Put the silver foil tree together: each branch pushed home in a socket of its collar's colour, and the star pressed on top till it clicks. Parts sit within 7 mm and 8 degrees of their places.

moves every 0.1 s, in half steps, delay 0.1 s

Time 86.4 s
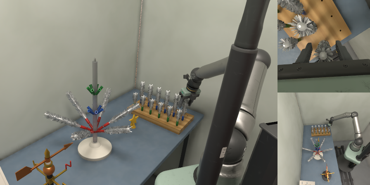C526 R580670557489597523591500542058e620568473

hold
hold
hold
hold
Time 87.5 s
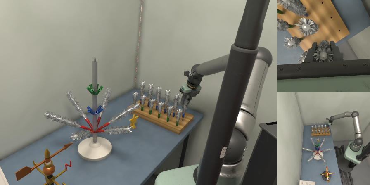C526 R579659557489597523591500542031e619563470

R494410497e500466472
R487402494498500502500e498466471
R475402487491502505500e493472479
R460408481485502510500
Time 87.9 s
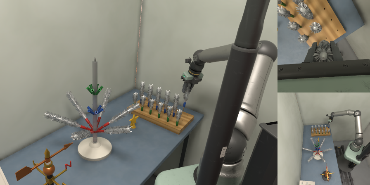C526 R576641555488597521591503541031e618556464

R445418477480502514500
R429432471478504515500
R415446469478504517500
R412458466478504517500e477508519
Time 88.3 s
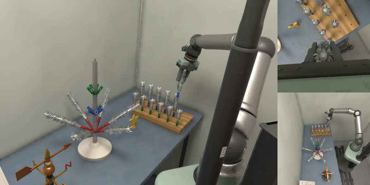C526 R559624549475597504591522536031e614554465

R406472466478504517500e477514525
R401480467478502517500e472514527
R399484467478502517500e470516528
R401486467480504516500e472518529
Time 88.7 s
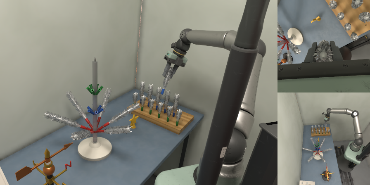C526 R539619542464593491588537530031e608557471

R399488467480504516500
R399488467480502518500
R399488467480502518500
R402486463482504518500
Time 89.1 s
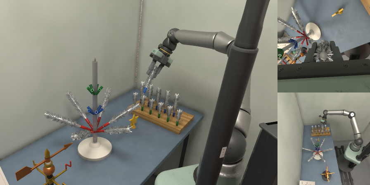C526 R517617535453585477583551521031e600561477

R400486461482504518500e473518521
R402486459484504516500e471520522
R408490462489502511500
R417492459
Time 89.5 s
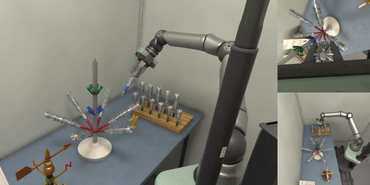C526 R495614526443576469577562512031e593564481

R428502461498500502500
R440510462
R458520468
R473526472
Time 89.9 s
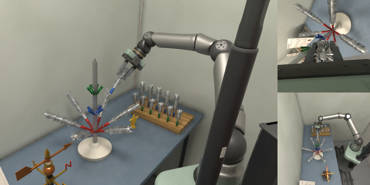C526 R482616518443576468577563512031e586563481

R482524480
R486520484
R493512491
hold
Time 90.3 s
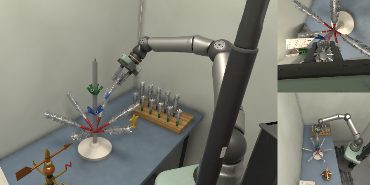C526 R479620514443576468577563512031e585563481

hold
hold
R499502496
R495506493502502502500
R493508491
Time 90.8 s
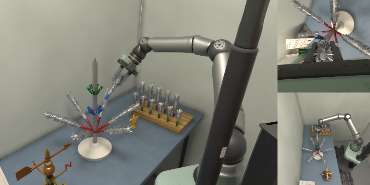C526 R478621514443576469577563512031e586563481

R493510491500500500500e501506504
R489514489
R486518486
R488518484
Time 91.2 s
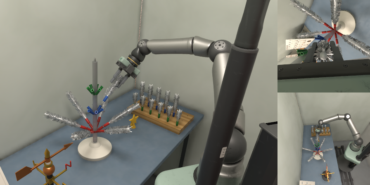C526 R476624511442576469577563512031e585564482

R490516487
hold
hold
R498502498500500500527
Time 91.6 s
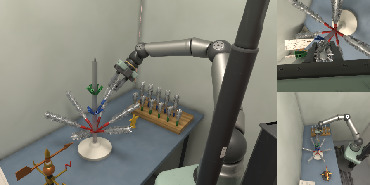C526 R475626510442576469577563512031e585564482

hold
hold
hold
hold
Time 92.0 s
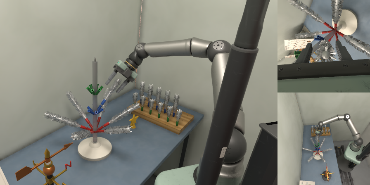C526 R474626509442576469577563512058e585564482

hold
R513482508
R530464518
R549456528
R562462538
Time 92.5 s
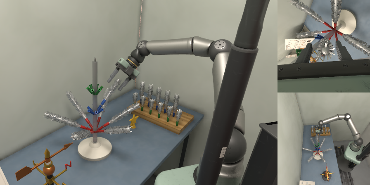C526 R481620513442576469577563512058e588562480

R576482550504498499500e539502497
R585504557509498495500e538506499
R587520562515496490500e531502496
R587530560520494484500e521498495
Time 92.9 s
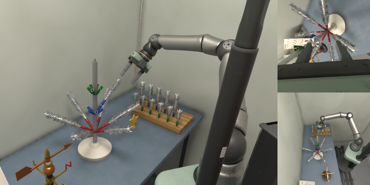C526 R499619525446580474579559517058e596562479

R585538559523494481500e515498494
R585542561523494481500e513500496
R585544559519494480500e510502499
R585544557517494478500e508504501
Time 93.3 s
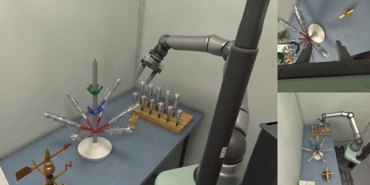C526 R518628538459590485585544529058e600562478

R586546555517494478500e506506503
R586546555515496478500e505510505
R588546554513496475500e503512508
R588548552513494475500e501512510
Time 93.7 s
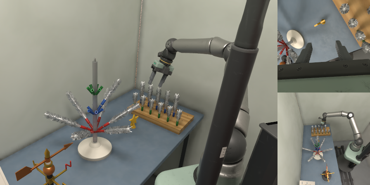C526 R535637549473596493589528536058e601565480

R588546550511494475500e499514510
R589546546508496473500e496520514
R587550542505498476500
R582552537505498480500
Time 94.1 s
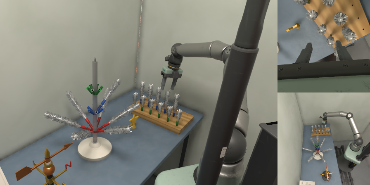C526 R555648559492600499591508541058e601569483

R565558529504498488500
R540562519
R521562509500500498500
R506558503
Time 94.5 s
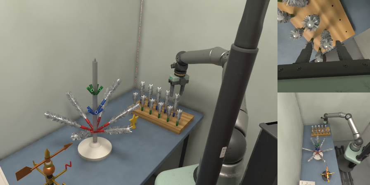C526 R568663565499600500591500542058e603576486

R498548500e505524511
R500536498
R502520500
hold
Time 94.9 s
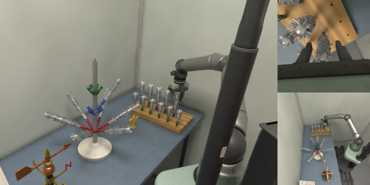C526 R568671565500600500591500542058e603580488

hold
hold
R500500500500500500470
hold
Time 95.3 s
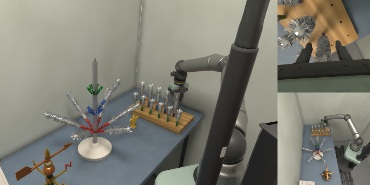C526 R568671565500600500591500542031e603580488

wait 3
R500500500500500500496
hold
hold
R500478500
R500452500
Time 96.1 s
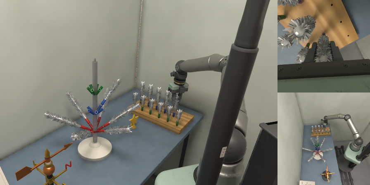C526 R568670565500600500591500542031e603579487

R500432498
R501420494
R504406484e506454471
R507400475e511448463
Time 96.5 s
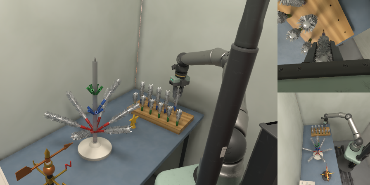C526 R568651563500600501591500542031e603570482

R511400465e512442455
R510404457e510438451
R511406449e511438445
R511408445e510442441
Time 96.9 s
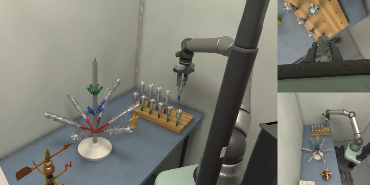C526 R570630554500600501591500542031e606556471

R514412441e508444437
R512414439e507444432
R510414437499500506500e509448429
R506418434500500512500e512452423
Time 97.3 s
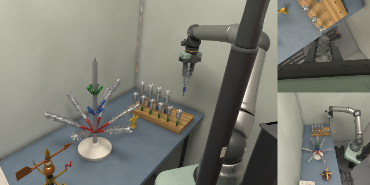C526 R572612542499600501591500542031e607544456

R505422432499500520500
R501428434498498528500
R496432435500498532500
R494434435500500534500e520476422
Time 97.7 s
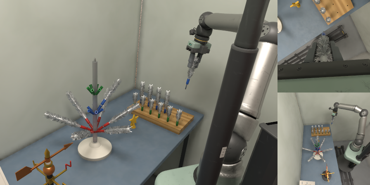C526 R573594525479598502589518543031e610535437

R491436432499500536500
R489438428501500536500
R480442421502500534500e517488415
R470448418500500530500e537502420
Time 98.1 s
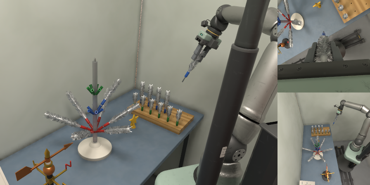C526 R569580509455589504581539543031e613530418

R458460418500500530500e554514426
R442472416500500528500e555520431
R427494424501502526500e546520443
R417514437501502522500e535518460
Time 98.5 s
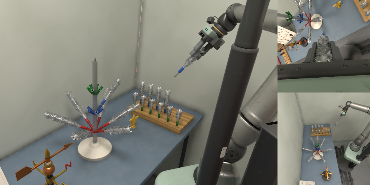C526 R557575492438579505572554543031e622534403

R411530452501502520500e525514477
R408540464502504518500e513508492
R409546474502506514500e503500506
R410552478502506512500e494496517
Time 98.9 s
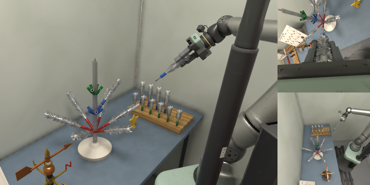C526 R539583484430571507567562542031e625535402

R411556485503504510500e483490526
R411558488503506506500
R412560493502508502500
R414562495502508500500
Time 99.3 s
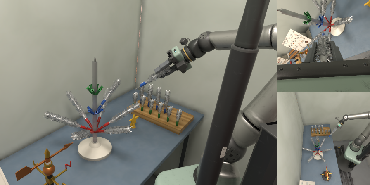C526 R517597480427567511565565539031e618531409

R418562497502506498500
R423558500502504498500
R433552503502504498500
R441546504e442492545
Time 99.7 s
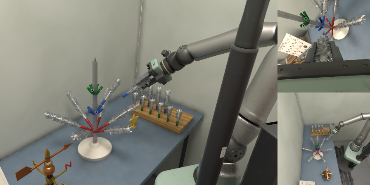C526 R502609480428568514568563538031e604528421

R451540504
R461534507
R471526508
R477520505
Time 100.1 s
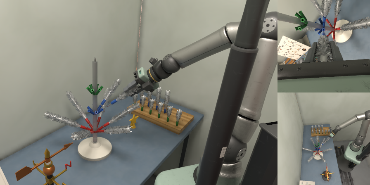C526 R492618481429568515568563538031e596529431

R488510502
hold
hold
hold
